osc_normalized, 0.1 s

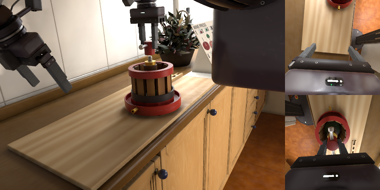R 451 -215 242, 1 -1 -100, 100 -2 1, 36. L 479 172 218, 0 -45 -89, -100 0 0, 110. Base. Camera 12 466 360, 54 -76 -35, -83 -56 -7

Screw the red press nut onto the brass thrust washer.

[0.002, 0.002, -0.017, 0.000, 0.000, 0.000, 0.50, 0.000, 0.000, 0.000, 0.000, 0.000, 0.000, -1.00, 0.000, 0.000, 0.000]
